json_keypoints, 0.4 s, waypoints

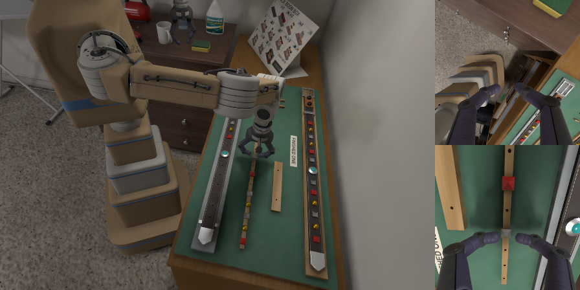R 440 -320 31, 0 0 -100, -87 49 0, 24, tips 0 -21 130, 0 20 131. L 308 235 213, 0 0 -100, 100 1 0, 25, tips 0 21 146, 0 -20 147. Base. Camera 102 -813 757, 23 61 -76, 95 -31 4
{"right": {"points": [439.9, -320.3, 151.4, 458.8, -330.7, 31.3, 420.2, -309.0, 31.6], "thumb": [0.0, -20.9, 129.9], "index": [0.0, 20.0, 130.7]}, "left": {"points": [308.3, 235.4, 333.0, 330.8, 235.6, 213.0, 285.8, 235.3, 213.0], "thumb": [0.0, 21.2, 146.3], "index": [0.0, -20.5, 146.7]}, "base": [0.0, 0.0, 0.000]}

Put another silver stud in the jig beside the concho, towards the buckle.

{"right": {"points": [439.7, -321.6, 140.9, 459.4, -332.1, 20.9, 420.5, -310.2, 20.9], "thumb": [0.0, -20.2, 129.7], "index": [0.0, 19.5, 130.6]}, "left": {"points": [308.3, 235.5, 332.9, 330.7, 235.8, 212.9, 285.8, 235.5, 212.9], "thumb": [0.0, 21.3, 146.3], "index": [0.0, -20.4, 147.0]}, "base": [-0.1, -0.1, 0.000]}
